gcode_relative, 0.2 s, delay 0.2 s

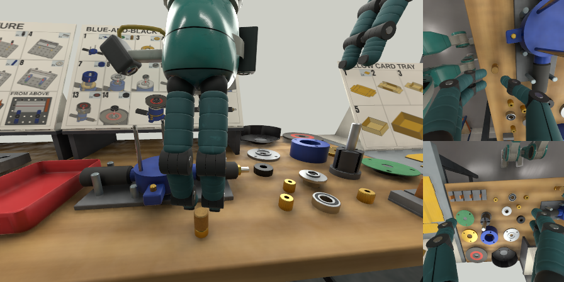R 358 -266 195, -1 0 -100, 1 100 0, 126, tips 0 -75 146, 12 74 147, -12 74 147. L 326 -18 65, -4 0 -100, 98 -21 -4, 24, tips 0 21 145, 12 -20 147, -12 -20 147. Base. Head -6 16. Camera 190 -10 147, 96 -10 -27, -11 -99 0

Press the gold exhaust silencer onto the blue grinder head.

T2 G91 G1 X2.3 Y2.2 Z-13.3 A0.0 B0.0 C0.0 S24.6
